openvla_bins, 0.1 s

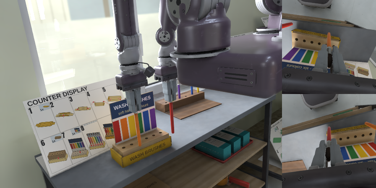R 109 12 878, 10 95 28, -83 24 -50, 13. L -20 47 812, 11 95 28, -82 25 -51, 13. Base. Camera 502, -11 -95 -29

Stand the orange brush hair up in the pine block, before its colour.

128 128 127 128 128 128 24 119 126 141 129 129 129 26 128 128 128
